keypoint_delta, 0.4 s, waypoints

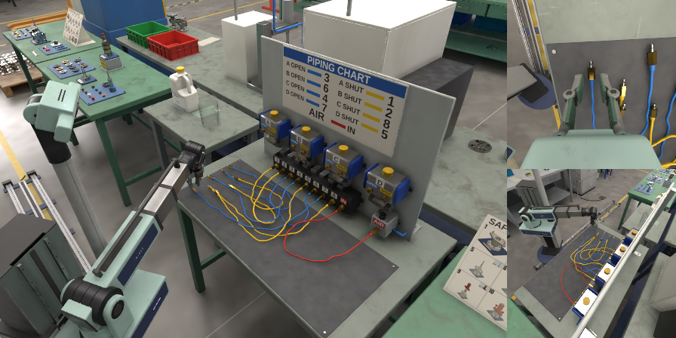R -323 1073 1308, -17 97 20, 77 0 64, 28. Base. Camera 1125, -3 61 80, 100 4 0

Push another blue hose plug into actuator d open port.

R500534501499501501499500501 B500500500
